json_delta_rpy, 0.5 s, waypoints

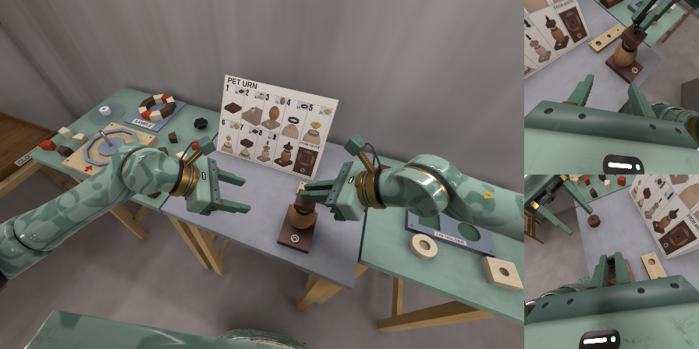R 423 -51 159, 28 70 -65, 93 -37 -1, 13. L 409 96 138, 26 -72 -64, -94 -34 0, 62. Base. Head 8 52. Camera 142 11 570, 60 9 -79, 14 -99 0

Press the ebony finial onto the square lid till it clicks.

{"right": {"position": {"x": -0.4, "y": -0.1, "z": -13.2}, "rotation": {"roll": -0.4, "pitch": -0.6, "yaw": -0.4}, "grip": 0.00}, "left": {"position": {"x": -0.1, "y": -0.1, "z": 0.0}}, "base": {"forward": 0.0, "left": -0.1, "turn_left": 0.0}}
